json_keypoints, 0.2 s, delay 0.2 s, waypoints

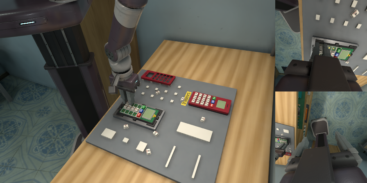R 342 -76 287, 0 0 -100, 0 -100 0, 94. L 182 325 48, 0 0 -100, 46 89 0, 15. Base. Camera 716 427 572, -74 -9 -67, -1 99 -12
{"right": {"points": [341.7, -76.3, 406.8, 341.5, -19.4, 286.7, 341.5, -133.4, 286.9]}, "left": {"points": [182.2, 325.1, 168.5, 190.0, 340.2, 48.4, 173.7, 309.0, 48.6]}, "base": [0.0, 0.0, 0.000]}

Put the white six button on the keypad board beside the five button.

{"right": {"points": [341.8, -76.6, 406.9, 341.7, -19.7, 286.9, 341.7, -133.7, 287.0]}, "left": {"points": [182.1, 334.3, 178.5, 191.7, 353.6, 58.5, 171.9, 315.6, 58.5]}, "base": [0.3, 0.0, -0.001]}
